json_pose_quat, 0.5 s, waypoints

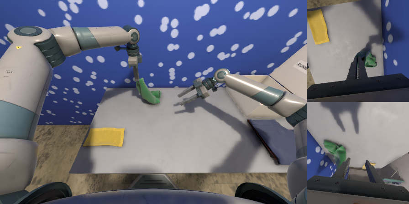R 595 -183 187, 0 70 -71, -100 -1 0, 60. L 706 110 272, 0 0 -100, 100 1 0, 4. Base. Head 0 49. Camera 135 -1 691, 66 0 -75, 0 -100 0
{"right": {"position": [0.595, -0.183, 0.187], "rotation": [0.270, -0.658, 0.650, 0.269], "gripper": 0.060}, "left": {"position": [0.706, 0.110, 0.272], "rotation": [0.001, 0.703, 0.711, 0.000], "gripper": 0.004}, "base": [0.000, 0.000, 0.000], "head": [0.002, 0.850]}

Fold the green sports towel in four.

{"right": {"position": [0.595, -0.183, 0.188], "rotation": [0.270, -0.657, 0.649, 0.272]}, "left": {"position": [0.686, 0.106, 0.351], "rotation": [-0.023, 0.703, 0.710, -0.026], "gripper": 0.000}, "head": [0.002, 0.849]}
